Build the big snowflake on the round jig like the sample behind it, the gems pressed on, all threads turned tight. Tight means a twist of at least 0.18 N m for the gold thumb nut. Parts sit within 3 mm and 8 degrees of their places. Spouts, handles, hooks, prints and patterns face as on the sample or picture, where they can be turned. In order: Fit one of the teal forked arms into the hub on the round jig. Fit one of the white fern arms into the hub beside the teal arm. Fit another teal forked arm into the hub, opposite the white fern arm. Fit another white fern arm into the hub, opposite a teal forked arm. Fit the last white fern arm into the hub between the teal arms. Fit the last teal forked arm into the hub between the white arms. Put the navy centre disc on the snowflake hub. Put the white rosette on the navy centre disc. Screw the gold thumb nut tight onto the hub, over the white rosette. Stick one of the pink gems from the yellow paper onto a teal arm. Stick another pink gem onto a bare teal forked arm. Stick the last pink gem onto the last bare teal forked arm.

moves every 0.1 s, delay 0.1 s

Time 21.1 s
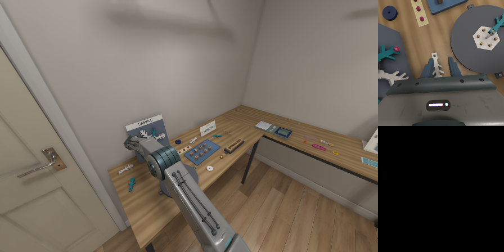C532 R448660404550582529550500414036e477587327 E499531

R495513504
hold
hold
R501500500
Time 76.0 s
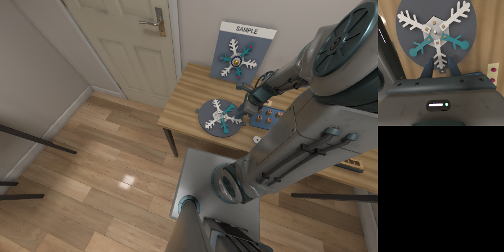C564 R564634334479597509540500592036e546515274 E514563

R554500491502507503500e504505522
R553500491502507503500e506507527
R553500491502507502500e511508530
R554500491502507502500e517510530
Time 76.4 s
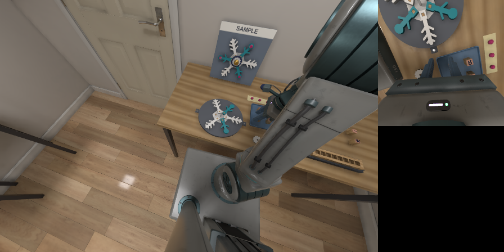C564 R589634330476596515550499587036e550517285 E514563

R553500491502507503500e521512530
R553501491502507503500e525515529
R553500491503507502500e529516527
R553500491503507502500
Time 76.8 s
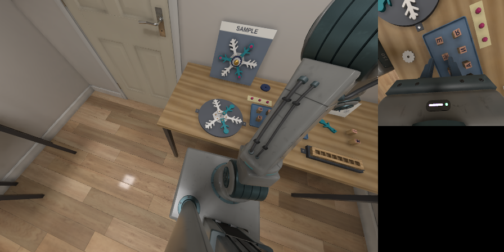C564 R612634326473594521559498581036e560523297 E514563

R553500491502507503500
R554500491502508503500
R554500491502508503500
R553499491503507502500
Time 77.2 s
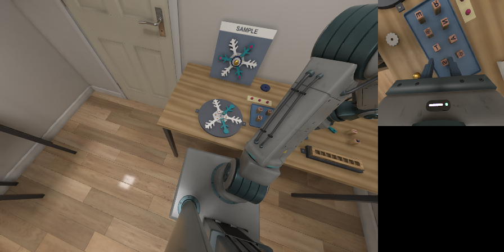C564 R631634323472592527566499575036e572529303 E514563

R553500490503507502500
R553500491503507503500e542527504
R554500491502507503500e542529502
R554500491502507503500e542529496
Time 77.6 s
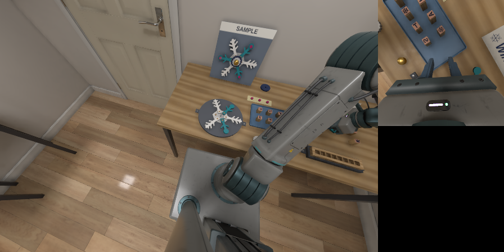C564 R656634319471590533574499567036e594543306 E514563

R553499491503508502500e542529490
R553500491503508502500
R553500491502507502500
R551503491502507503500
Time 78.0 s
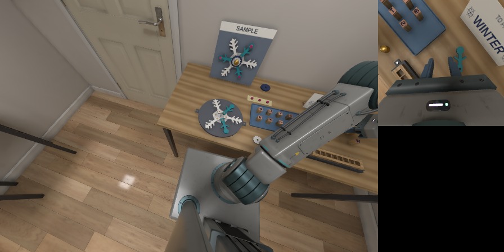C564 R679634315471587539581500559036e612556301 E514563

R546508493503506503500
R532514495502505501500
R518517498501503500500
R506511500
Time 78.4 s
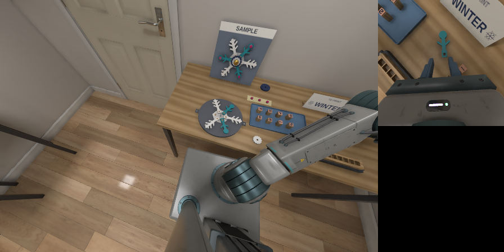C564 R693639312471586543585502553036e624568294 E514563

R502505500
hold
hold
hold
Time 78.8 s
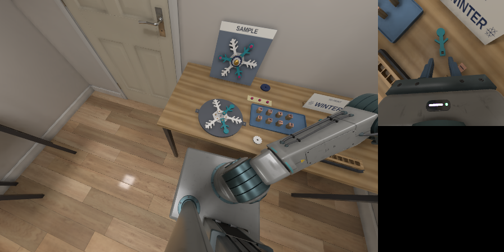C564 R693640312472585543585501553036e624569294 E514563

R496506508
R493513516
R491518520
R491518517501500500500
